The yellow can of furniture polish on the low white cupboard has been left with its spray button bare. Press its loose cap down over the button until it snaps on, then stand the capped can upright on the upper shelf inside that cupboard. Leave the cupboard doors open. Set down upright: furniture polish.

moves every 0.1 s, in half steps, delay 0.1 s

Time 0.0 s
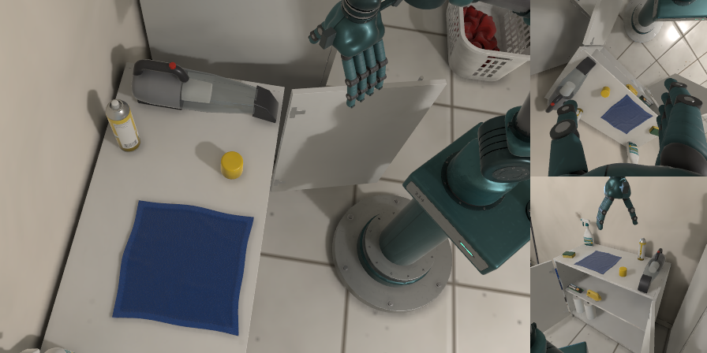C566 R550696393500600500558500419126t500424645i535574647m512574647r488574647l465574647

hold
Ri500503499l500503499
Ri500511495l500511495
Ri500517491l500517491
Ri500521487l500521487
Ri500517489l500517489
Ri500511492l500511492
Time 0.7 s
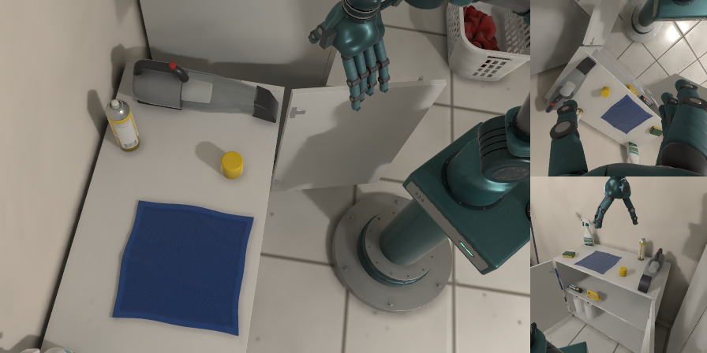C566 R550696393500600500558500419126t500424645i535589639m512574647r488574647l465589639

Ri500507494l500507494
hold
hold
R496510500501502503500t500504500m500496500r500496500
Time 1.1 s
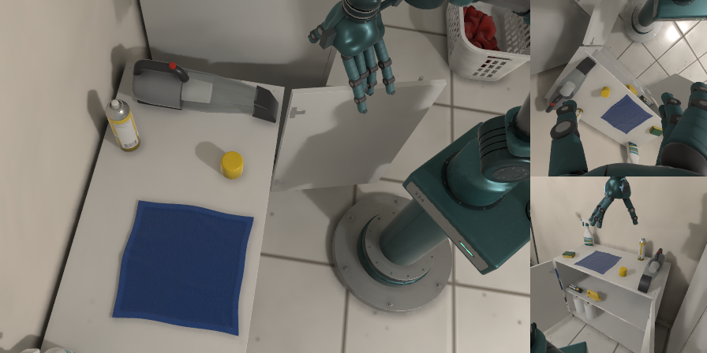C566 R550696393500600500558500419126t500424644i535601630m512574647r488574647l465601630

R489524498499504506500t500507500m500493500r500493500
R486534496498508508500t500510500m500490500r500490500
R476552493495512513500t500510500m500490500r500490500
R467578490492516518500t500510499m500490499r500490499
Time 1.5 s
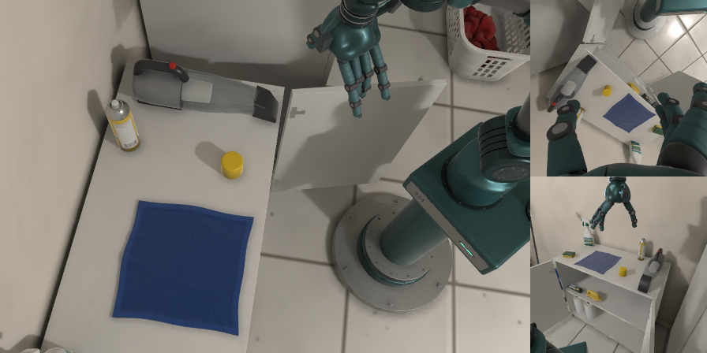C566 R548701392496600499555502416115t500432645i535602629m512565647r488565647l465602629

R460594489492520523500t500508499m500490499r500490499
R458600489492522526500t500507500m500489500r500489500
R458600489492522526500t500506499m500490500r500490500
R456602488492522526500t500507499m500494500r500494500
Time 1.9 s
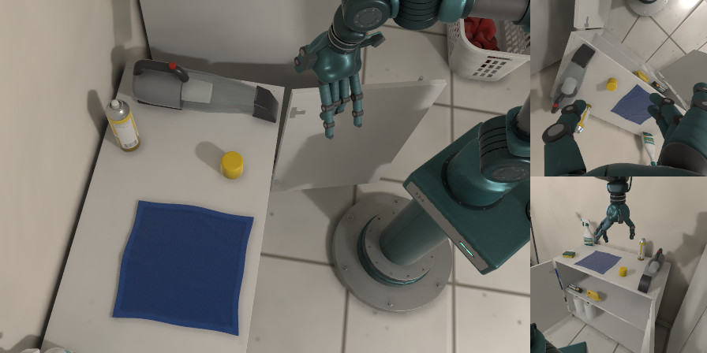C566 R539721390480598496542505410094t500440645i535602629m512552647r488552647l465602629

R456600488491522527500t500508499m500496500r500496500
R457602487491522527500t500509500m500498500r500498500
R459602488491522527500t500502500i500499501m500495500r500495500l500499501
R456602488492522526500t500498500i500501500m500499500r500499500l500501500
